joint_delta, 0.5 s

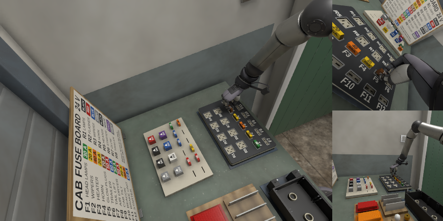R joints 139 52 -54 93 -96 43 42, 296 -544 61, 0 0 -100, 100 -5 0, 0, tips 13 29 104, 14 46 105, 6 38 54, -8 36 48. Torso joints 825. Base. Camera 619 -99 737, -7 -64 -77, -93 32 -19

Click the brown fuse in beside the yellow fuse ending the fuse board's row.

R492512512492501494495499t503525488i505476487m500500500r500500500 B500500500
